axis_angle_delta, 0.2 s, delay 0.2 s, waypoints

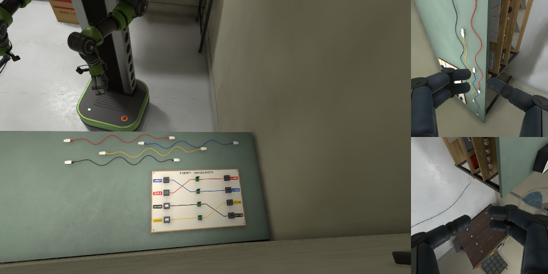R 421 -266 168, 53 -35 -77, 83 3 56, 24, tips 0 -21 129, 12 20 131, -12 20 131. L 402 215 177, 54 35 -76, -79 -10 -61, 24, tips 0 21 130, 12 -20 131, -12 -20 131. Base. Camera 975 623 1162, -44 8 -89, -19 97 18

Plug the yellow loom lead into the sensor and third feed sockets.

right position: -2.0 -1.3 1.6; rotation: -0.71 -0.64 -0.30 2.6; gripper: 2.3; thumb: 0.0 -0.1 0.0; index: 0.0 0.0 0.0; middle: 0.0 0.0 0.0
left position: -1.8 0.5 0.8; rotation: 0.46 -0.33 0.83 0.7; thumb: 0.0 0.0 0.0; index: 0.0 0.0 0.0; middle: 0.0 0.0 0.0
